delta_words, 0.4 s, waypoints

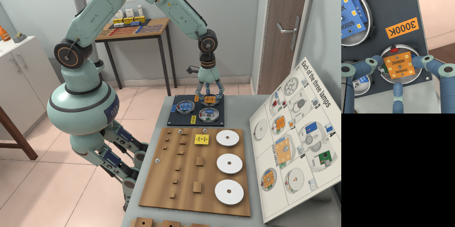R 93 577 839, -1 100 -1, 86 1 51, 55, tips 0 -37 147, 30 17 146, -31 18 147. Base. Camera 617, -9 61 79, 99 14 0

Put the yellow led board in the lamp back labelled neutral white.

R up 32 tipaway 0 close 2t500502499i500500500m500500500 B500500500
